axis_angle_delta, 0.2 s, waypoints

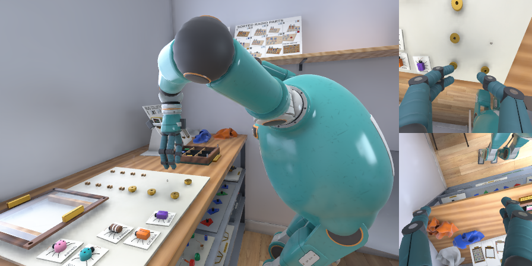R 291 -358 245, 0 0 -100, 0 100 0, 126, tips 0 -75 146, 12 74 147, -12 74 147. L 335 360 107, -3 5 -100, 27 -96 -6, 42, tips 0 30 145, 12 -29 147, -12 -29 146. Base. Camera -43 822 299, 51 -84 -17, -86 -52 -3

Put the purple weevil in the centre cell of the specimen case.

right position: 0.0 0.0 0.0; rotation: -0.93 -0.05 -0.35 0.1
left position: -2.4 5.0 0.0; rotation: -0.19 -0.50 0.85 1.3; thumb: 0.0 0.0 0.0; index: 0.0 0.0 0.0; middle: 0.0 0.0 0.0
base: 0.0 0.0 0.0
